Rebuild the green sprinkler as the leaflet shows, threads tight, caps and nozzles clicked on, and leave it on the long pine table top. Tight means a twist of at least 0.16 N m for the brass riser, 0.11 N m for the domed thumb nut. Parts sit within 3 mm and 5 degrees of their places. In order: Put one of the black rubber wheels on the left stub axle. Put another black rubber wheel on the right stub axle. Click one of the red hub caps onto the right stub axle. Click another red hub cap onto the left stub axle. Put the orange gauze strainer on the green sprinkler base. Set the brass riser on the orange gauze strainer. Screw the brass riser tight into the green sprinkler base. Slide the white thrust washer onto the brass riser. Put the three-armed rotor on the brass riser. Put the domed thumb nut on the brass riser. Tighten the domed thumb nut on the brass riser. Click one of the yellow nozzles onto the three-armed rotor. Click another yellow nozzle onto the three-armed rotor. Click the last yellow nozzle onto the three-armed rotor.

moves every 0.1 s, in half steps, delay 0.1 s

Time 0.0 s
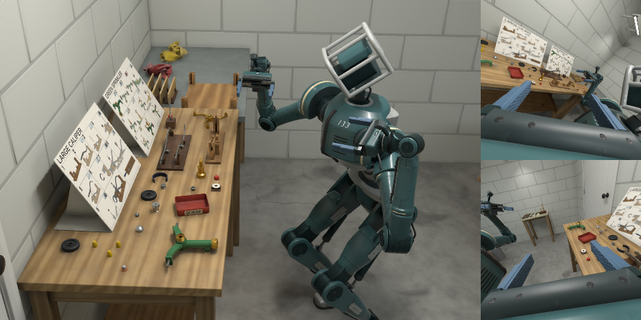C531 R514713733487521403401497513110e536773804 L579697628420512559552466578110e620764583

hold
R500496500 L500496500
R500488500e500488500 L500488500e500488500
R500476500e501476498 L500478500e499478502
R500466500e503466499 L500466500e499468502
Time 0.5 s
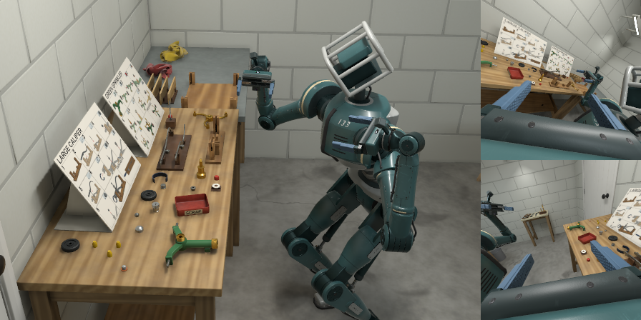C531 R514710733487521403401497513110e536771804 L579695628420512559552466578110e620763583

R500458500e500458500 L500458500e501456498
R500450500e494450504 L500448500e504448495
R500450500e496450505 L500450500e504450495
R500456500e499456502 L500456500e501456498
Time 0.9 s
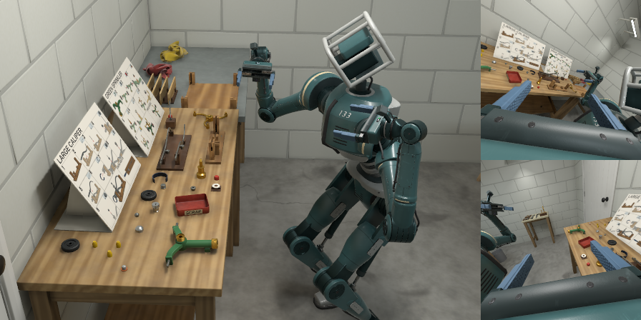C531 R514700733487521403401497513110e535762804 L579684628420512559552466578110e621753582

R500460500e500460500 L500460500e500460500
R500460500e500460500 L500460500e500460500
R500462500e501462498 L500462500e499462502
R500462500e501462498 L500462500e499462502
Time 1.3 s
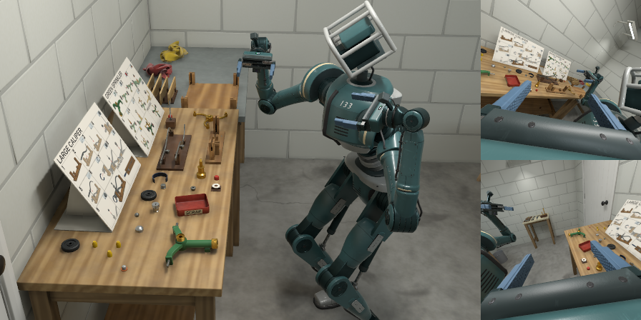C531 R514691733487521403401497513110e535752805 L579675628420512559552466578110e621744582

R500460500e500460500 L500460500e500460500
R500458500e500460500 L500460500e500460500
R500460500e500460500 L500460500e499462502
R500460500e500460500 L500458500e500458500
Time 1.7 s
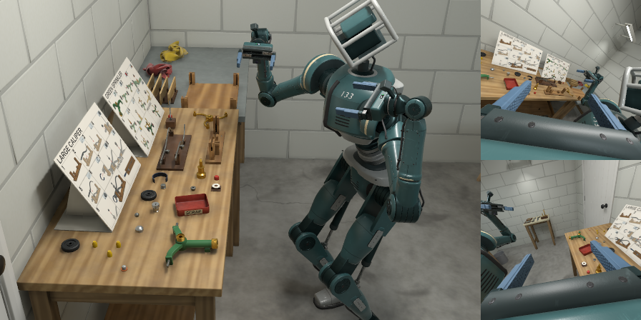C531 R514682733487521403401497513110e535743804 L579666628420512559552466578110e621735582

R500462500e501462498 L500460500e498460499
R500460500e500460500 L500462500e500462500
R500460500e500462500 L500462500e499462502
R500462500e501462498 L500462500e499462502
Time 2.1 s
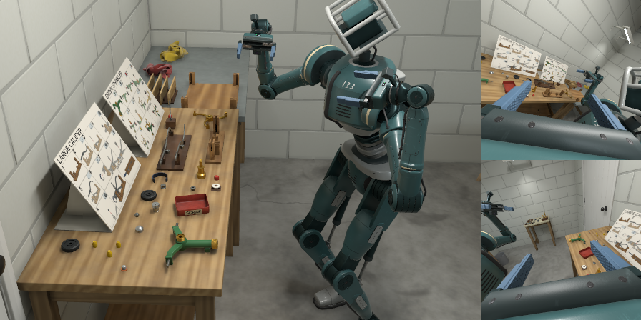C531 R514673733487521403401497513110e535734804 L579657628420512559552466578110e621726582

R500468500e503468497 L500466500e496468505
R500478500e506478496 L500478500e495480507
R500488500e503488497 L500490500e496490505
hold
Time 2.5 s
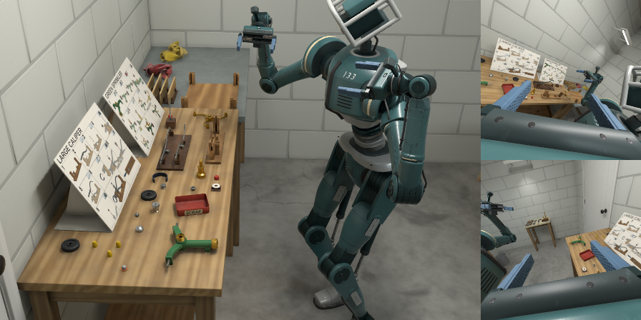C531 R514667733487521403401497513110e536727804 L579651628420512559552466578110e620719583

R500500500
hold
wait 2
L500496504499502502500
L500494511498506504500
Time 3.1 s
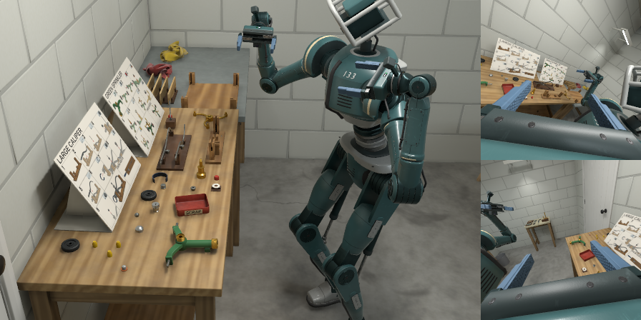C531 R515667733487521403401497513110e536727804 L579651628420512559552466578110e620719583

L500490520498512505500e503496497
L501486527496516509500e503496497
L501482533496520514500e501496498
L502476540496526518500e501496498
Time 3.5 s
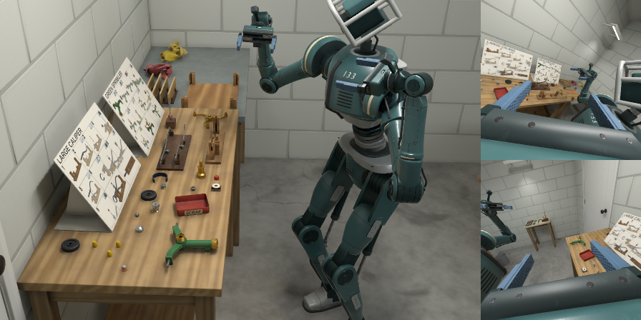C531 R515667733487521403401497513110e536727804 L579648633426509566562472573110e620718582

L504472545497530521500e502494496
L506466546503532523500e502492496
L506460546507532525500e500492496
L505456544512532527500e502490496
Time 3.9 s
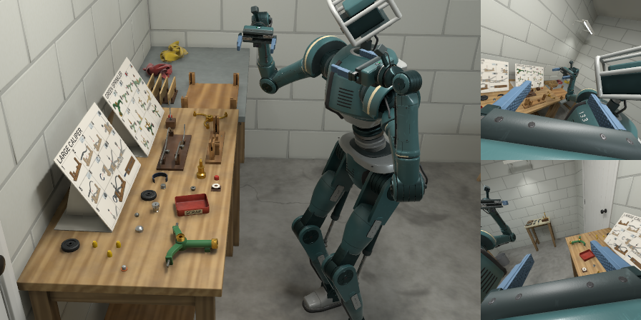C531 R515667733487521403401497513110e536727804 L580642643442498581580483557110e621716582

L503452538517530527500e502492496
L499446528524526526500e502490496
L490442517531520524500e503490497
L476442505536514522500e504490495
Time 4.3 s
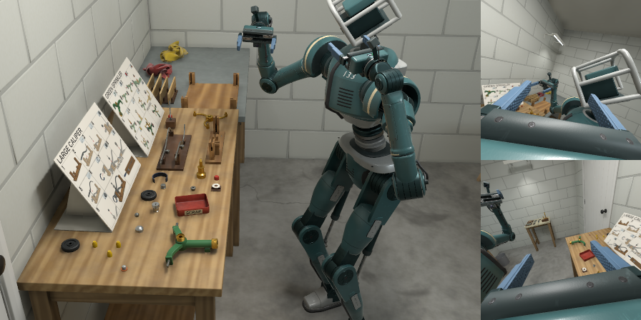C531 R515667733487521403401497513110e536727804 L580630650463475590593494537110e621713580

L458444490540504518500e504490495
L439450475545492511500e503490497
L420464463545482502500e506490496
L401482452542472494500e506488496
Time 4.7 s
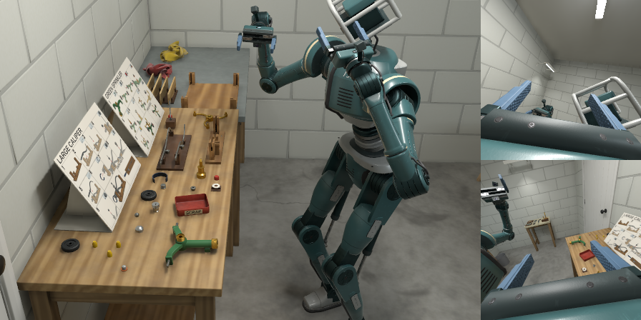C531 R515667733487521403401497513110e536727804 L569619647467445577593494536110e622711579

L383506444540462485500e509490495
L371536436533454475500
L366568432524448465500e511488496
L369598431515446456500e511486496
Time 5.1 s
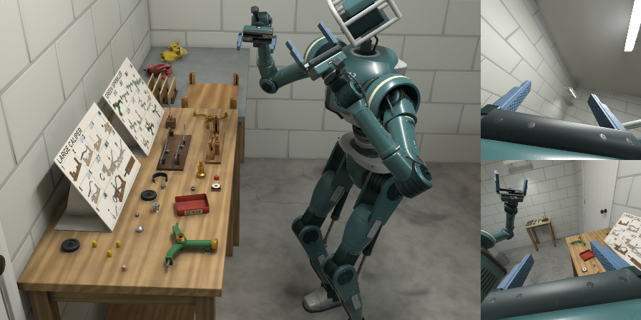C531 R515667733487521403401497513110e536727804 L542623634439435546576469557110e623708579

L379628431504446447500e510486498
L396648432495448441500e511486496
L418664438491452437500e511486494
L443672442487458435500e508486497
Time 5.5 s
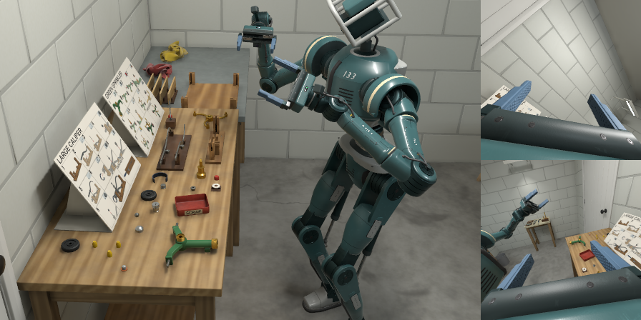C531 R515667733487521403401497513110e536727804 L517653619406467513530447579110e625706578

L469670447484464436500e508488497
L491670450482470433500e508490497
L512660457481476435500
L527650464480482436500
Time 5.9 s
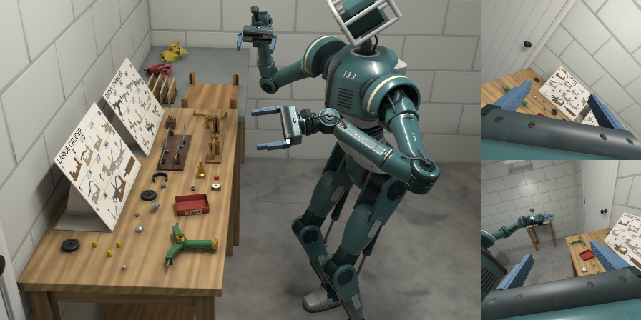C531 R515667733487521403401497513110e536727804 L511691608402516488482455588110e627704577

L537634470482486442500
L544616474482490446500
L549598478485494450500
L547578483488496458500
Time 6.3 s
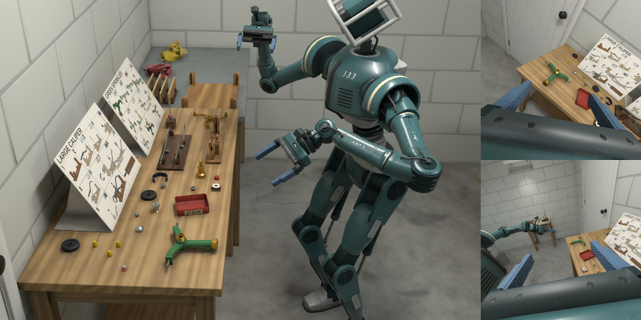C531 R514667733487521403401497513110e536727804 L520719601419553475460481590110e628703577

L542562488491496466500
L534548491492498473500
L525532493495500481500
L514518498498500490500
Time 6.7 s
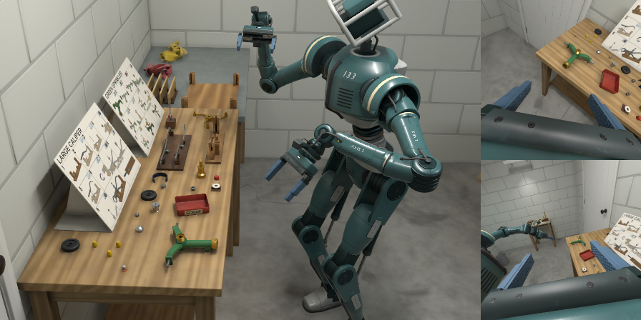C531 R515667733487521403401497513110e536727804 L529732599435569469456498590110e629702577

hold
hold
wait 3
R501498498
R505494493497496503500
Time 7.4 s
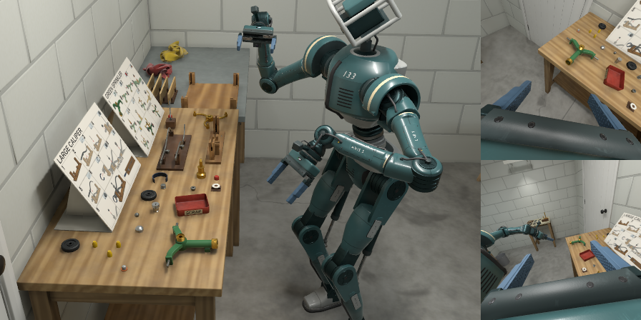C531 R515667733487521403401497513110e536727804 L530733599436571469456500590110e629702577

R512488488493490506500e501496503
R517482481490486507500e501492507
R521474477488484508500e497492503
R527468473483480508500e495492502
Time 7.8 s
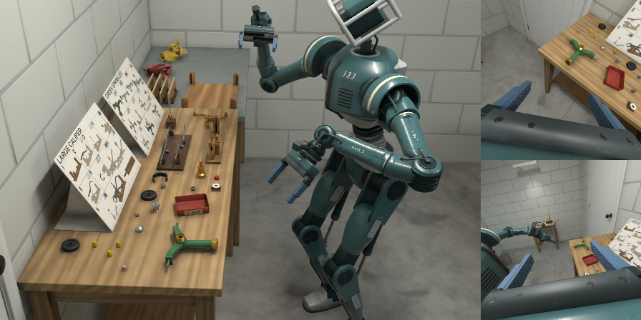C531 R517664730492517402400494507110e536726804 L530733599436570469456500590110e629702577

R533464471479478508500e497492503
R535456470474476508500e496490505
R534450471471476507500e496488505
R531446474468478503500e495488507
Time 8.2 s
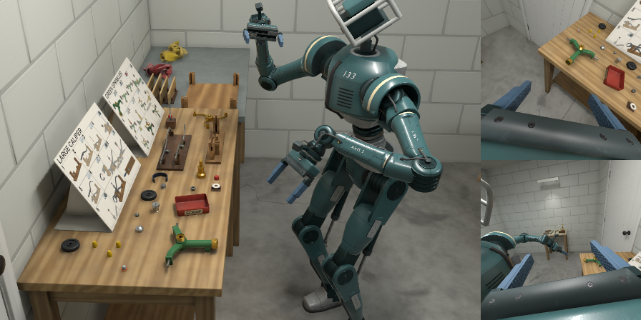C531 R524656723508502400401487492110e534724805 L530733599436570469456500590110e629702577

R528442477465480500500e495488507
R518440479463484495500e495486507
R503440484461490489500e495486507
R487444485461496485500e497486507
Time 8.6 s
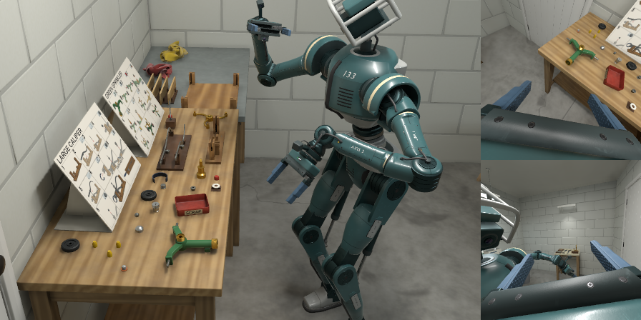C531 R530643718523476406403483481110e533720807 L530733599436570469456500590110e629702577

R469450486461504479500e498486505
R448460484466512472500e499484508
R429476482473520466500e498482510
R410496480479528462500e499482508
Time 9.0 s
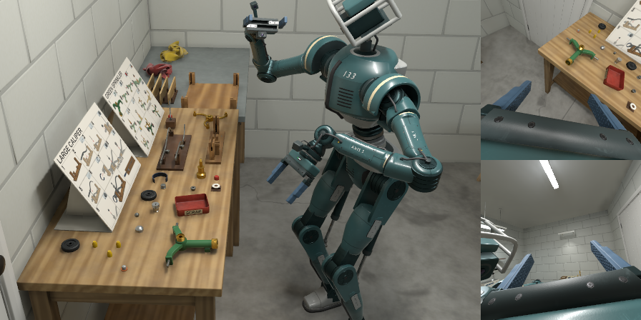C531 R523632715515448416401493487110e532717808 L530733599436570469456500590110e629702577

R398520479489534460500e500482511
R390544478499540458500e500480511
R384572480510544457500e501480512
R389598484520544454500e501480512
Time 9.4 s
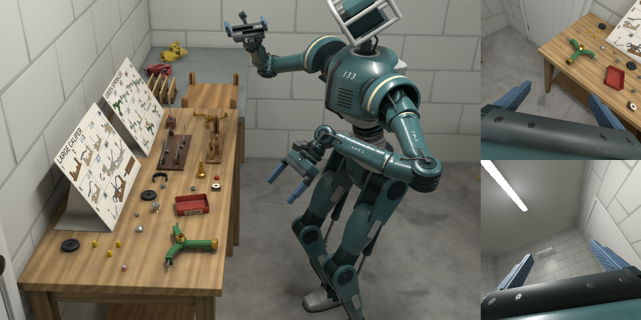C531 R501636710477441423403522511110e532713810 L530733599436570469456500590110e629702577

R395624491531544455500e503480512
R408642501539544456500e503480512
R427652512545540457500e502482510
R445660521551536459500e502482510
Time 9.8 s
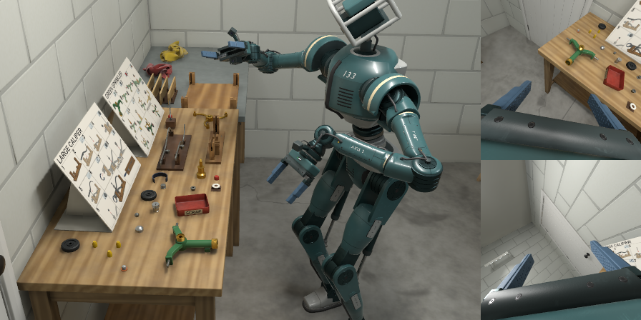C531 R477661708436471428425545548110e532709813 L530733599436570469456500590110e629702577

R464660532555530461500e503482512 L501500498
R481652542554524462500e503484508
R496642549555520465500 L500500500
R510626552551516468500
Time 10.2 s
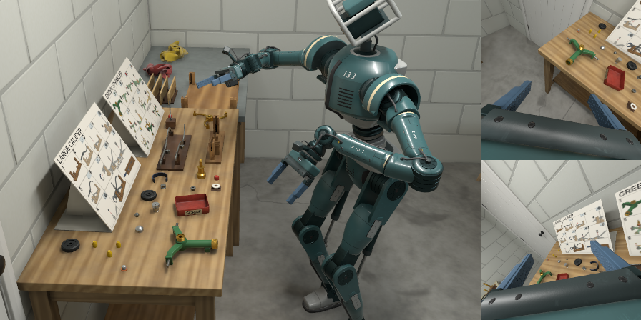C531 R469697715419520444454538580110e533705815 L530734598436570469456500590110e629702577

R518612554547512468500
R523594552542508470500
R524576545536504477500
R522560538530504481500
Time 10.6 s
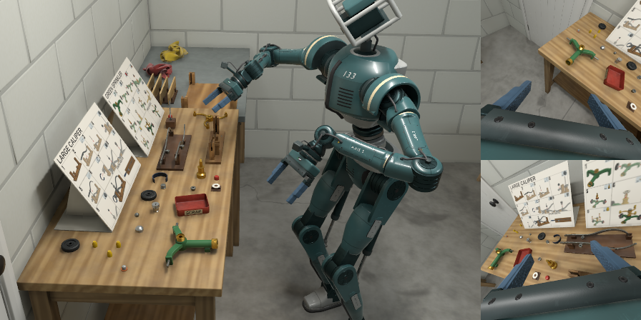C531 R472722727424556466469515594110e534703816 L530733598436570469456500590110e629702577

R520546533522502484500
R516530522516502488500
R510516513510502493500
R503506503
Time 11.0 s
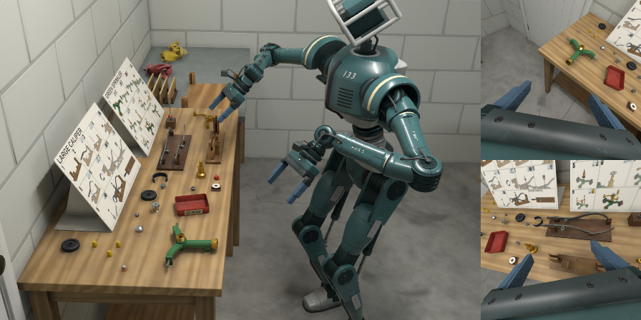C531 R476733734431570479472501596110e535703817 L530733599436570469456500590110e629702577

hold
hold
hold
L489506506498504499500
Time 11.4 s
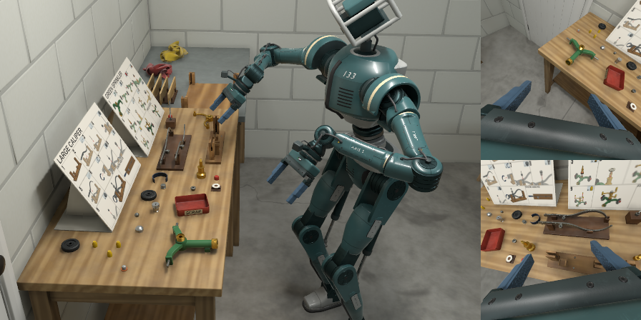C531 R477734734432571480472500596110e535703817 L530733599436570469456500590110e629702577

L474514515498508499500
L454524526501514498500
L437532533500520500500
L426538539500522500500
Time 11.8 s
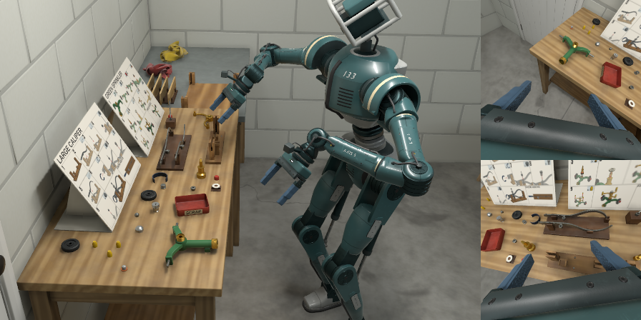C531 R477734734432571480472500596110e534703817 L523737603435571474463500593110e624706578

L428540540500522500500
L442530533500520500500
L458520525500514500500
L479510513502508501500
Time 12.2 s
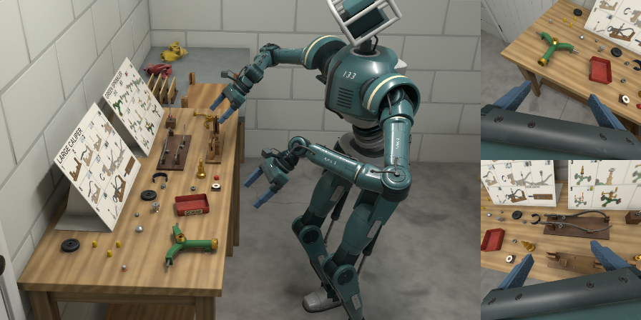C531 R477734734432571480472500596110e534703817 L508745610432571484478500598110e611714582

L494504504
L501500498499500502500
hold
L500500500
